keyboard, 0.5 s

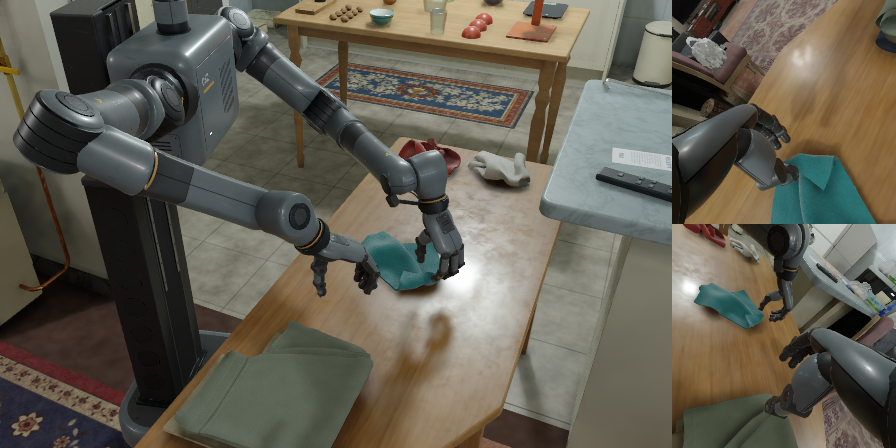R -1 756 900, -1 100 0, 92 1 39, 60, tips 17 8 124, 27 85 125, 6 85 125, -16 85 121. L 193 865 1086, -18 96 22, -61 -29 74, 35, tips 17 -21 123, 26 -73 124, 6 -73 124, -15 -73 121. Base. Camera 1657, -1 57 82, 100 1 0

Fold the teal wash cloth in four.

L> r7 k1 l1
